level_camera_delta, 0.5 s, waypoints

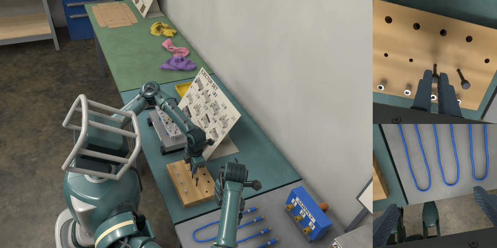R 173 893 532, 0 100 0, 40 0 -92, 110. L 80 1046 823, 0 100 0, 38 0 -93, 10. Base. Camera 1140, 3 68 73, 100 -5 0

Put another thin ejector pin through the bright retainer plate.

L496407512500500500490 B500500500
